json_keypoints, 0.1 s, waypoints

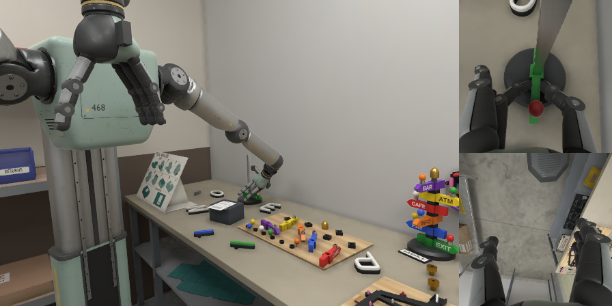R 444 -196 486, 0 0 -100, 0 100 0, 126, tips 0 -75 145, 23 74 147, 0 74 147, -23 74 147. L -22 849 51, -64 12 -76, 17 99 1, 10, tips 0 16 145, 23 -83 144, 0 -12 146, -23 -78 145. Base. Camera 880 -448 485, -63 77 -13, 78 63 -4
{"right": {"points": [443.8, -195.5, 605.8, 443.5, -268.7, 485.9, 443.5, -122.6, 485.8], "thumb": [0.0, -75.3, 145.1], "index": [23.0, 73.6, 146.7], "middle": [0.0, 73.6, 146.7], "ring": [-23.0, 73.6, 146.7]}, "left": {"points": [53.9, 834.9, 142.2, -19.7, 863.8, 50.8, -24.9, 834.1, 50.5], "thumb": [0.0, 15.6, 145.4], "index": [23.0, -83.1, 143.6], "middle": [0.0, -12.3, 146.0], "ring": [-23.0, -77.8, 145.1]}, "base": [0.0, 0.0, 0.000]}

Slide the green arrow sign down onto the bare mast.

{"right": {"points": [443.8, -195.6, 605.9, 443.7, -268.6, 485.9, 443.7, -122.5, 485.9]}, "left": {"points": [53.0, 834.3, 142.2, -20.1, 863.9, 50.3, -25.4, 832.0, 50.0], "thumb": [0.0, 16.4, 145.3], "index": [23.0, -84.9, 143.0], "middle": [0.0, -13.3, 146.0], "ring": [-23.0, -78.2, 144.8]}, "base": [-0.3, 0.0, 0.001]}
